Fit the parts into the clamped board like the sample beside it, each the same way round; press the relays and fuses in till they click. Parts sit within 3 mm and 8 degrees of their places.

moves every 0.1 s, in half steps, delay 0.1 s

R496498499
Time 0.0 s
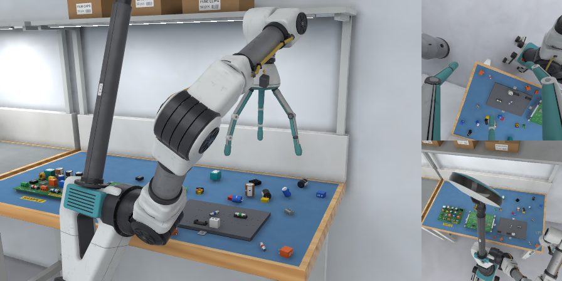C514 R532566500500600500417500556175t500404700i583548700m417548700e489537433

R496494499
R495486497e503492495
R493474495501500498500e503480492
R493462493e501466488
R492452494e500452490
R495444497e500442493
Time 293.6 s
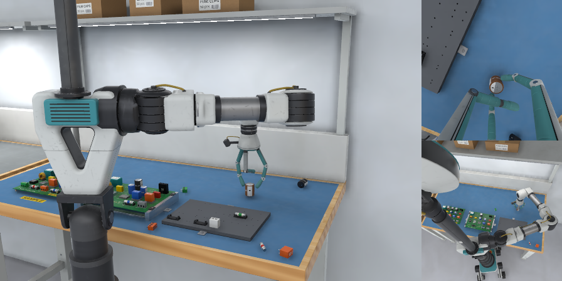C514 R534636618500600500542500591064t500553654i527516700m473515700e557547533

hold
Ri493496501m507496501
hold
Ri492496500m507496500
R497498498i491495499m509495499
Ri490495499m510496499
Ri491497499
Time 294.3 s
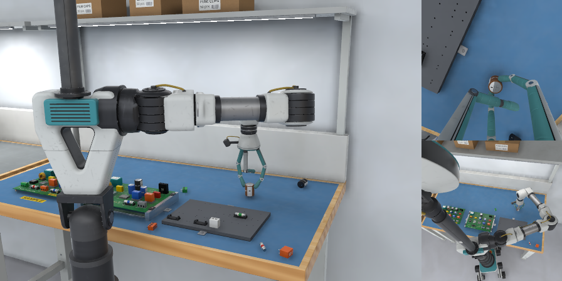C514 R534636618500600500542500591055t500553654i522511701m478510701e557547533

Ri491499499m509499499
hold
hold
R497488498
R497478498
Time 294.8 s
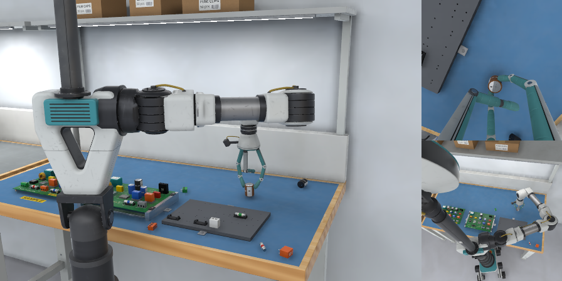C514 R534636618500600500542500591055t500553654i522510702m479510702e557547533

R498466499
R498462499
R497470498
hold
hold
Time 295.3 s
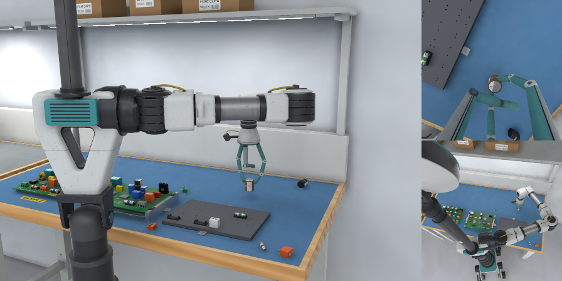C514 R534631618500600500542500591055t500553654i522511702m479510702e557547532

R498496499
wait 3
R470482501501492498500
R442470503501484498500
R402466508500472500500e497486539
R379470509498464499500
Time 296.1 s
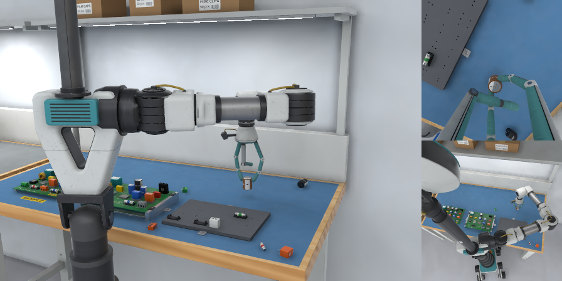C514 R530629618500600500539499592055t500553654i522511702m479510702e557546534

R364474510498460499500
R360478512498458499500
R358478511498456499500
R358478511497456501500
R358478511499456502500e464486597
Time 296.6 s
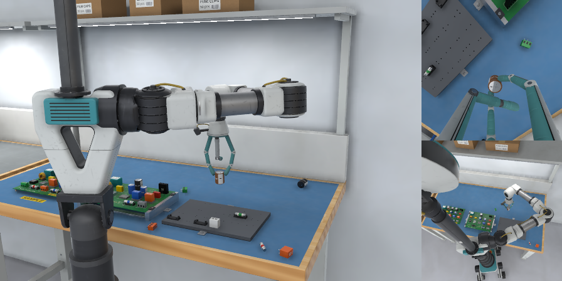C514 R504624621502600500512500599055t500553654i522511702m479510702e554543549

R358478511499458502500e457482601
R358478511500458500500
R358478511500458500500
R360478512500458500500
R360478512497458501500
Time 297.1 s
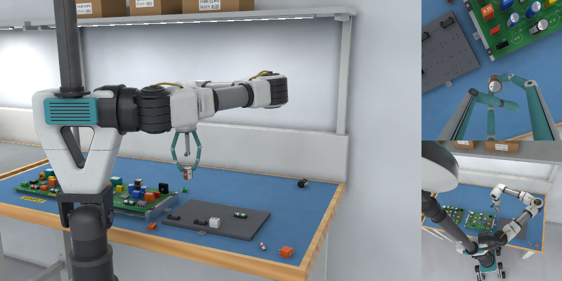C514 R474619624502600499480501598055t500553654i522511702m479510702e544540572

R360478512497458501500e418486601
R359478514499456502500e408486597
R357480513499456502500e403484591
R360484512499458502500
R364498510499460502500
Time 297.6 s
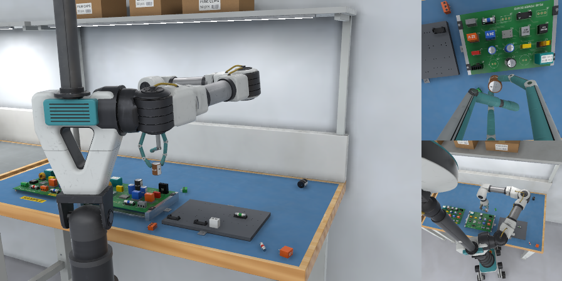C514 R445615627502600498451503587055t500553654i522511702m479510702e525537595

R373514512500462500500
R399534508500470500500
R429550507500478500500
R460558501
R480550501501494503500
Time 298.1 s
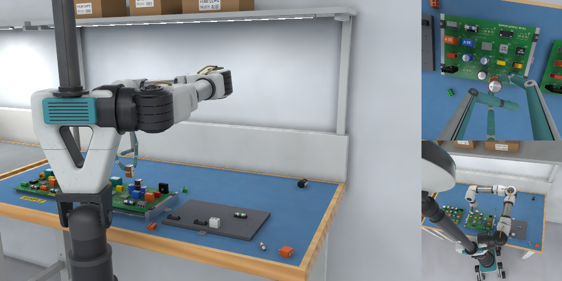C514 R421620629503600498431504572055t500553654i522511702m479510702e504539609

R491534499
hold
hold
hold
R499498497
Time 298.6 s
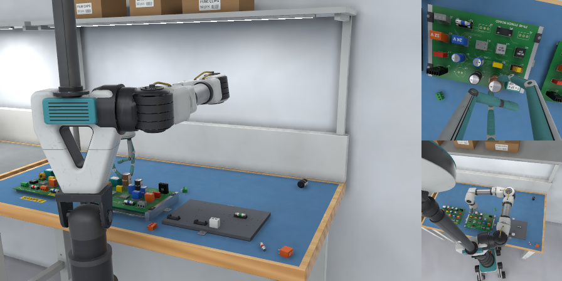C514 R418627629502600498429503570055t500553654i522511702m479510702e502543610

hold
R498498499501500498500
hold
hold
hold
hold
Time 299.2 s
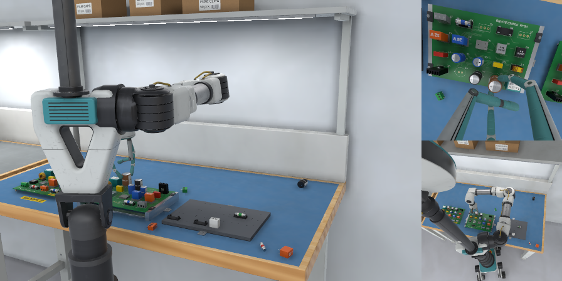C514 R418627629503600498429503570055t500553654i522511702m479510702e502543610

R498498496
R496502495501498498500
R496504495
R497504498
R498504499
R500504500
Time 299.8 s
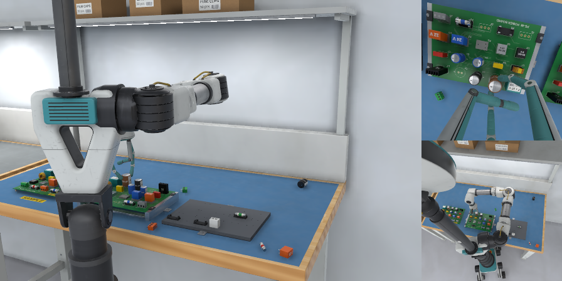C514 R418628629503600499428503570055t500553654i522511702m479510702e501543611

R498504499
R498504499
hold
hold
hold
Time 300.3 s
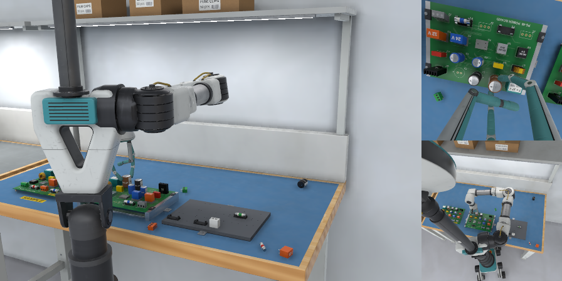C514 R418629629503600499428503570055t500553654i522511702m479510702e501544611

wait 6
R497500498
R497502498
R497504498
R498504499
hold
hold
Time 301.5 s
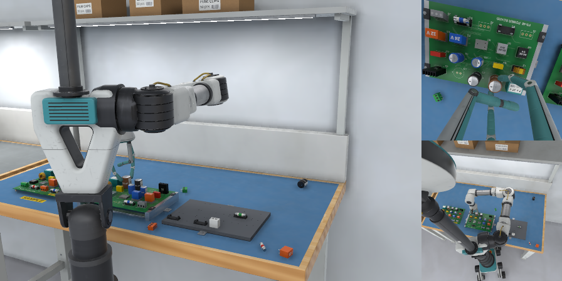C514 R418630629503600499428503570055t500553654i522510702m479510702e501544611

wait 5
Ri507504500m492505500
Ri508505500
Ri509505500m492505500
Ri503502499m497502499
Ri498500498m501501498
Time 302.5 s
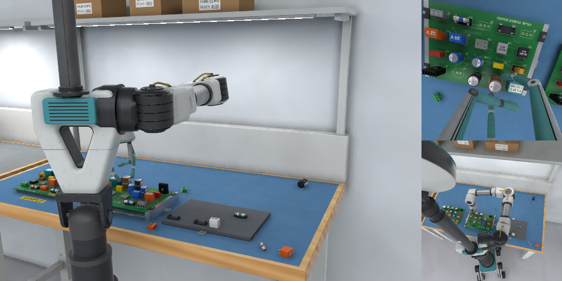C514 R419630629503600499428503570066t500553654i530515702m472514702e501544611

hold
Ri498500499
hold
Ri499501500
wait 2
R497480498
R497464498
R497452498e508472496
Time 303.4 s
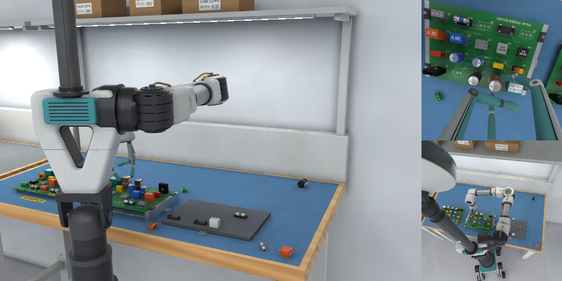C514 R418629629503600499428503570064t500553654i527516700m473515700e501544611

R498456499
R498470499
hold
hold
hold
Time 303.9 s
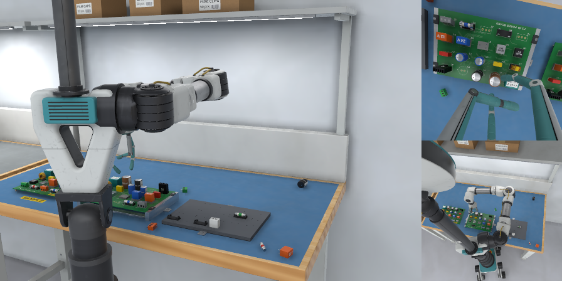C514 R418622629503600499428503570064t500553654i527516700m473515700e502540610

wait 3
B496501500
B485505500
B470510500
B458515500
B452517500
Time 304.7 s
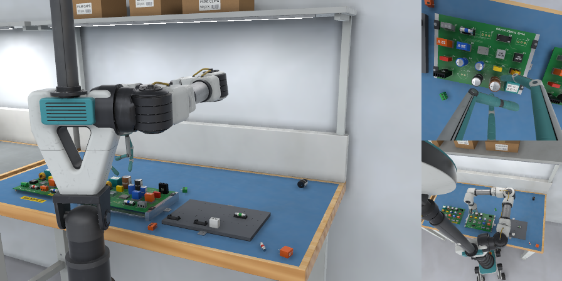C514 R417622624503600498428503570064t500553654i527516700m473515700e499540604

B453517500
B461514500
B474508499
B489502499
hold
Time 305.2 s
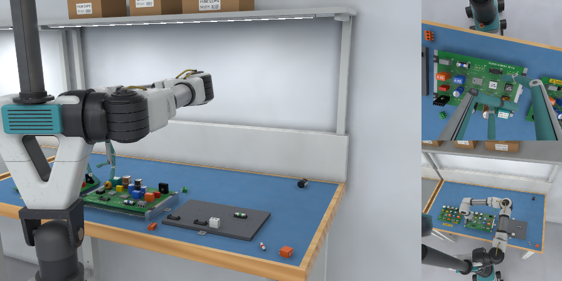C514 R405622602504600499428504570064t500553654i527516700m473515700e489540583

hold
hold
hold
hold
hold
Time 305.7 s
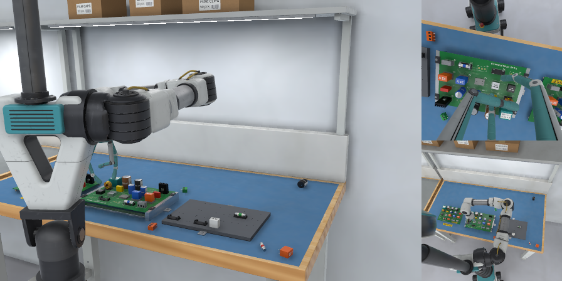C514 R407622602503600499428503570064t500553654i527516700m473515700e491540582

hold
hold
hold
R510474490500506500500t500467529i490494499m511494499
R528452478500514500500t500438544i490494500m511494500
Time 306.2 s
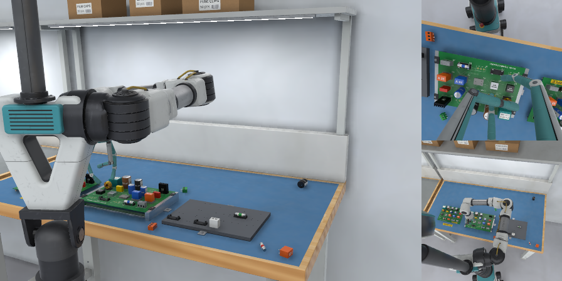C514 R407622602503600499428503570064t500553654i527516700m473515700e490540583

R558452458503530499500t500439536
R587472438503542499500t500461515
R606492425503552499500
R614504421500554500500
R614510421500556500500e615506404
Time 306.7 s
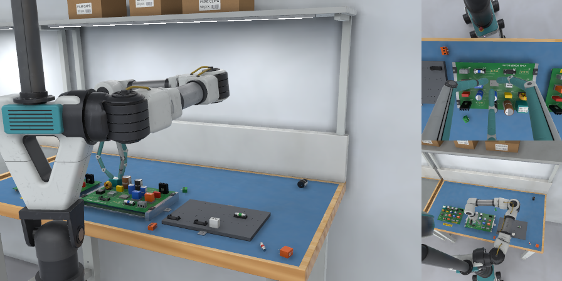C514 R420616593503600500445502584025t500482699i517510700m483509700e504537574

R612514422500556500500e610508394
R612516422500556500500e605508383
R612516422501556498500
R612518422501556498500
R612518422501556498500
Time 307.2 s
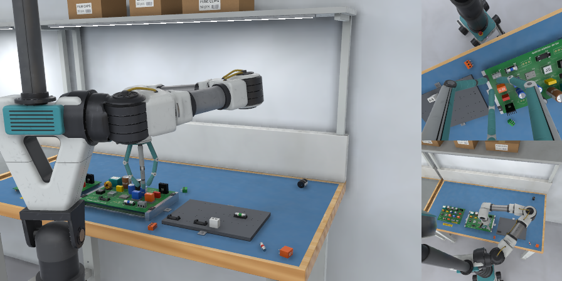C514 R444619577502600500483501599025t500481699i517510700m483509700e527538552

R612518422500556500500
R612518422500556500500
R612518422500556500500
R613518425501556498500
R613518425501556498500
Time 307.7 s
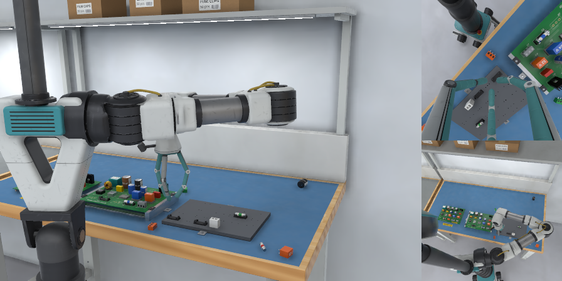C514 R469623561501600500524500597025t500481699i517510700m483509700e544544517

R613518425501556498500
R614518423500558500500
R614516423500558500500
R615516426500556500500
R615516426501556498500e441514332
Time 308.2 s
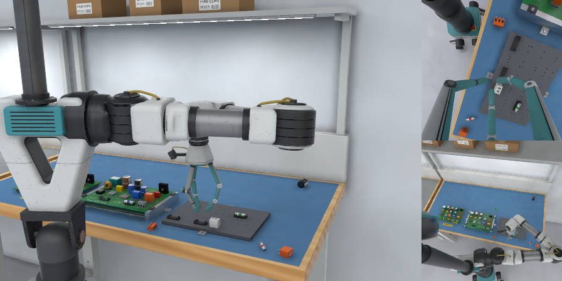C514 R494627546500600500561500579025t500481699i517510700m483509700e543548474

R615518426501556498500e434516350
R615518426501556498500e430516369
R613518428500556500500e434510391
R609518430500554500500e441508413
R598516439500548500500e452508435
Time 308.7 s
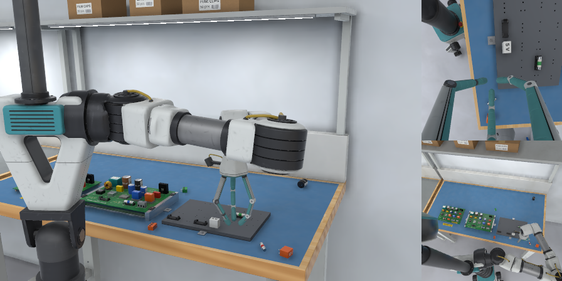C514 R518632531500600500588500548025t500481699i517510700m483509700e530550443

R581514449500540500500
R559518463501528498500
R542522475499520497500
R522518486
R509510494498506499500
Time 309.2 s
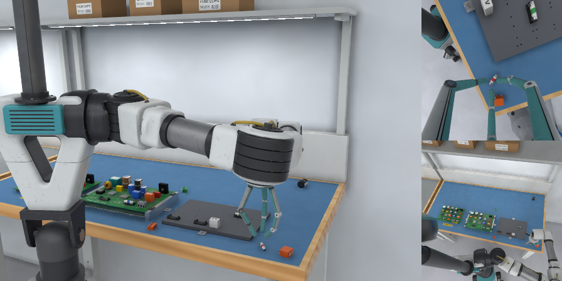C514 R535636521500600501598500522025t500481699i517510700m483509700e523551433

R501502498
hold
hold
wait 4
R498498503
hold
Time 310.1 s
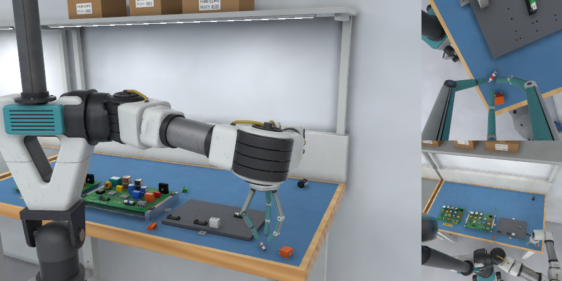C514 R537637520500600500598500519025t500481699i517510700m483509700e523551432

R498498503
hold
hold
R498510506500506500500
R500522510500510500500e509512511
R499530512500512500500
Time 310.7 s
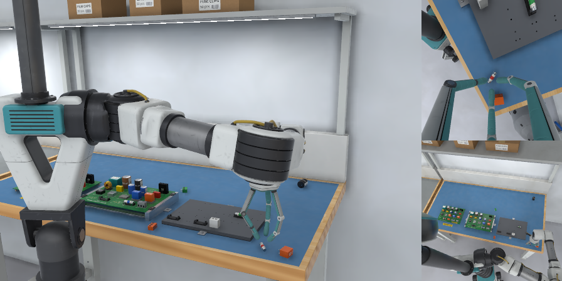C514 R537638520500600500598500519025t500481699i517510700m483509700e523551433

R500530510500510500500
R498524506
R499520502500504500500
R499516502
R499512502
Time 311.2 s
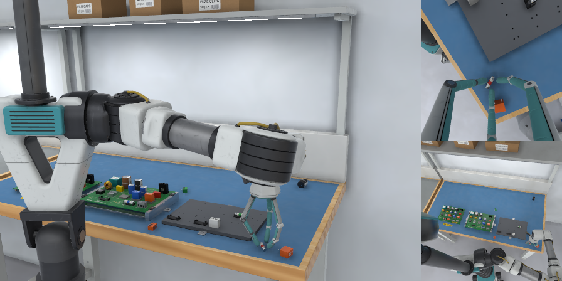C514 R537644522500600500599500512025t500481699i517510700m483509700e525552435

R497508501
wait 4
Ri500499500m500501500
hold
hold
Rt500504501i495497500m505497500
R497498501t500510501i491494500
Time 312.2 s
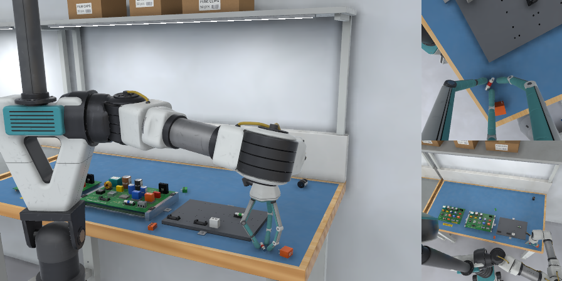C514 R537646522500600500599500512025t500481699i517510700m484510700e525553436

Rt500504500i495497500
Rt500501500i495497500m505497500
Rt500505498i496497498m504498498
Rt500510497i491494496m508495496
Rt500511496i490494495m509494495
